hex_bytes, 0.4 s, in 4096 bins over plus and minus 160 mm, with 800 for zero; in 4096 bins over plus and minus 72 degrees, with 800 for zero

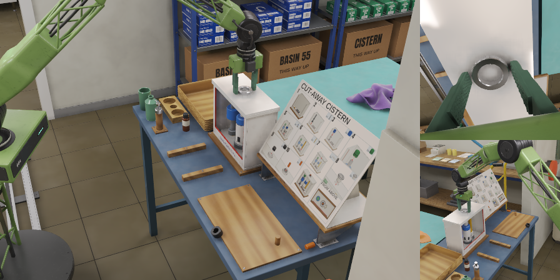R 125 864 1616, 0 100 0, 91 0 41, 63. Base. Camera 1908, 0 56 83, 100 0 0

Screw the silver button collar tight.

80080280B8018017EC8AE800800800
